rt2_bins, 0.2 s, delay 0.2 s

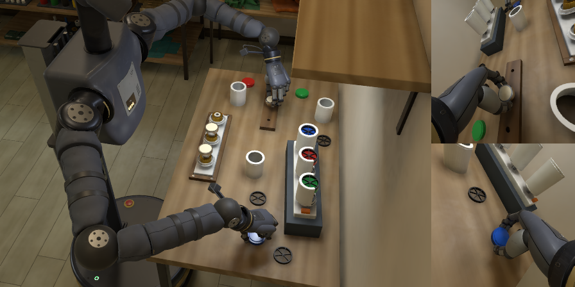R 545 -244 15, 2 1 -100, 77 64 2, 45, tips 15 17 125, 24 76 126, 6 77 125, -10 42 56, -22 42 51. L 520 325 48, 1 -2 -100, -50 86 -2, 40, tips 15 -18 125, 24 -74 126, 6 -73 126, -10 -40 66, -21 -39 60. Base. Camera 572 -934 1075, -14 69 -71, 98 21 0

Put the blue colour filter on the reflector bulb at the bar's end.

0 128 128 128 128 128 128 176 128 128 128 128 128 128 128 128 128 128 128 128 128 128 128 128 128 132 128 128 127 191 128 124 127 127 131 127 128 131 127 128 128 127 128 128 127 128 128 128
